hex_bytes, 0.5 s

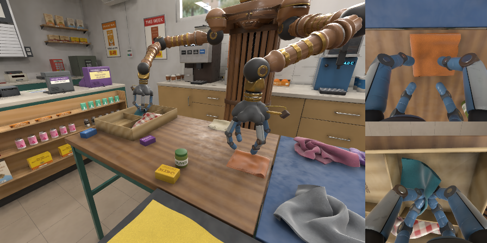R -289 333 1120, -9 98 -15, 97 12 21, 5, tips 0 -13 175, 13 1 174, 2 12 175, -11 -3 174. L 249 323 585, 0 100 1, 19 1 -98, 81, tips 0 50 179, 50 0 178, 0 -51 179, -50 0 179. Base. Camera 391, -1 36 93, 100 2 0

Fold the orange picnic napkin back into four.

90D9068727C4831800FFF8008008008008008008008008008008008007EF97798A800800800962800800800800800800800800800800800800800800800
